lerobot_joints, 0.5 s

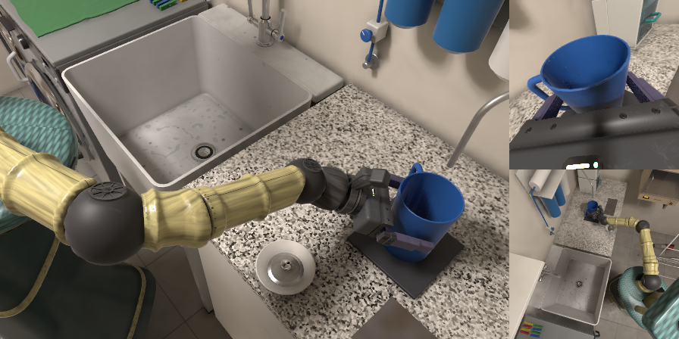R joints 32 82 66 78 19 -40 -80, 859 -14 408, 94 -2 -34, -2 -100 0, 110. Torso joints 694. Camera 611 -414 1005, -7 63 -78, 100 9 -1
{"j1.pos": 32.2, "j2.pos": 82.3, "j3.pos": 65.8, "j4.pos": 78.0, "j5.pos": 18.6, "j6.pos": -39.7, "j7.pos": -79.6, "grip.pos": 100, "t1.pos": 694.1}

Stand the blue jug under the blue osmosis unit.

{"j1.pos": 39.4, "j2.pos": 77.4, "j3.pos": 68.6, "j4.pos": 96.2, "j5.pos": 18.6, "j6.pos": -49.2, "j7.pos": -77.4, "grip.pos": 100, "t1.pos": 693.3}
